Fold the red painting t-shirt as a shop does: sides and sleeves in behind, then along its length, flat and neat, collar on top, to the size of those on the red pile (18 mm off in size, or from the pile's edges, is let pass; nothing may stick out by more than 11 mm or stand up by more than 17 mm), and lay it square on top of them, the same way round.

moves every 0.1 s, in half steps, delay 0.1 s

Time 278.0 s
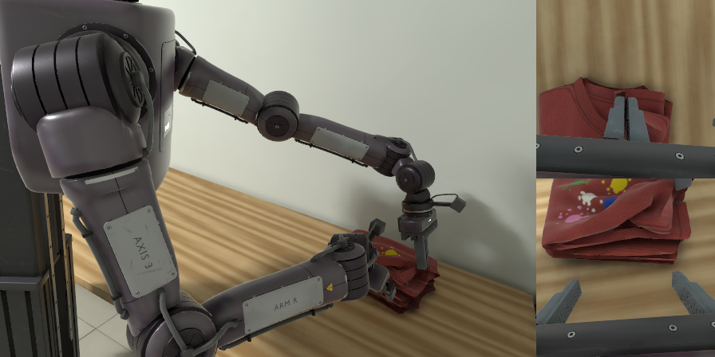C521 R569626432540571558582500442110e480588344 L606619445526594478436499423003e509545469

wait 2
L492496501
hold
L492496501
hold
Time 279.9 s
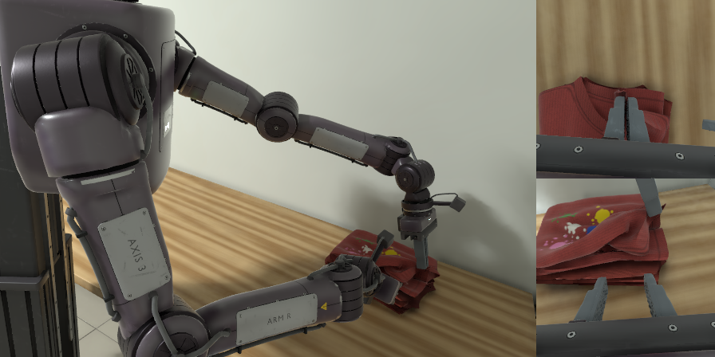C521 R579625432553553567579500438036e478589343 L606619445526594478436499423003e509545469

R514498512505502495500
R516498512505502495495
R514498512
R512498512504500497500
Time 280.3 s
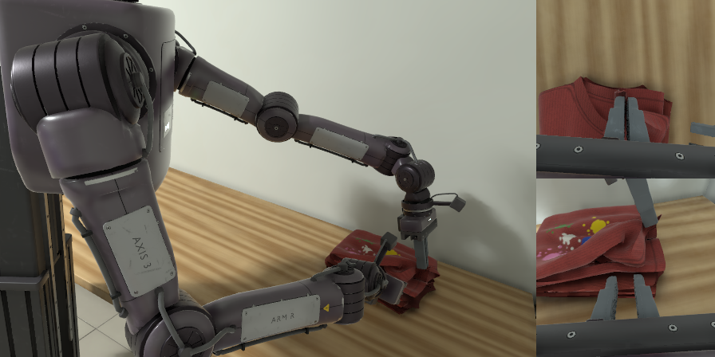C521 R583625434556547568578500437019e479589345 L606619445526594478436499423003e509545469

R510496511
R505498505
R500498502
hold
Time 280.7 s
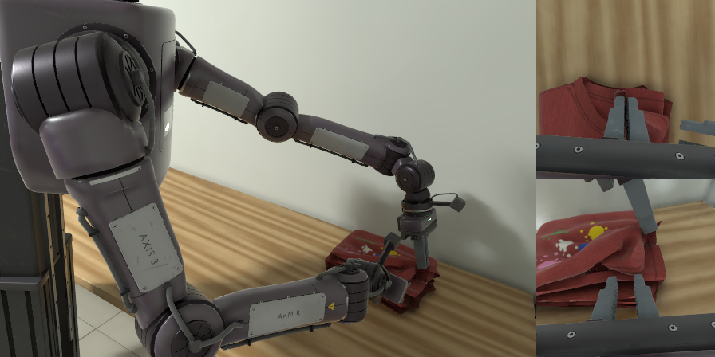C521 R585625437556545569578500437019e481588347 L606619445526594478436499423003e509545469

hold
R500498500
R502498502500502500500
R503500504
R501500506
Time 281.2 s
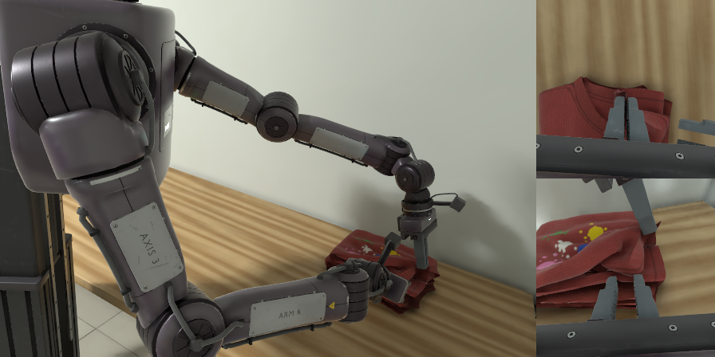C521 R586625437557545569577500436019e482588348 L606619445526594478436499423003e509545469

R503500506
R503500506
R503498508
R503498508
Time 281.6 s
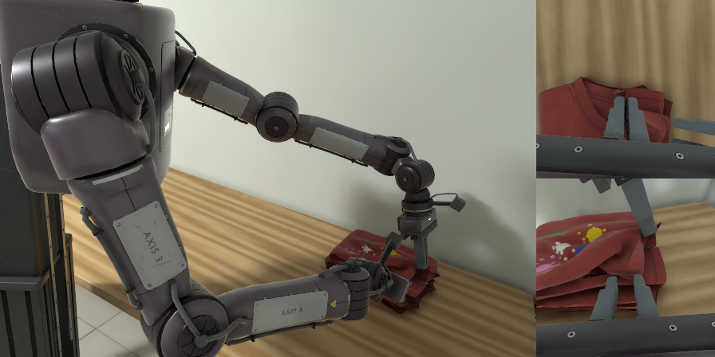C521 R587625438557545569577500436019e483587349 L606619445526594478436499423003e509545469

R505500507
R505498507
R505498507
R503500508
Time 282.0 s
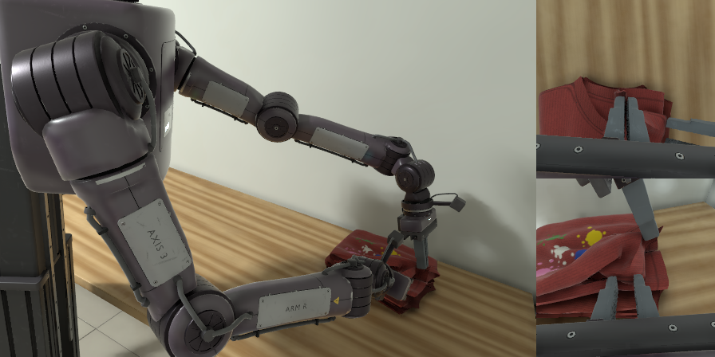C521 R588625440557545569577500436019e484587351 L606619445526594478436499423003e509545469

R503498508
R503498508
R505498507
R505498507500500500497
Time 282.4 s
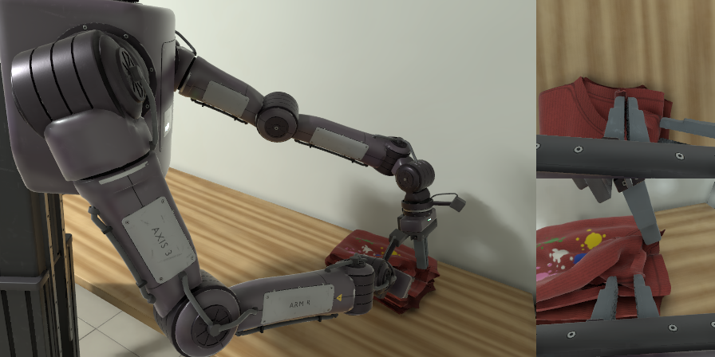C521 R590625442557545569577500436019e486586353 L606619445526594478436499423003e509545469

R503498508500500500496
R503498508500500500509
R503496508
R503498508
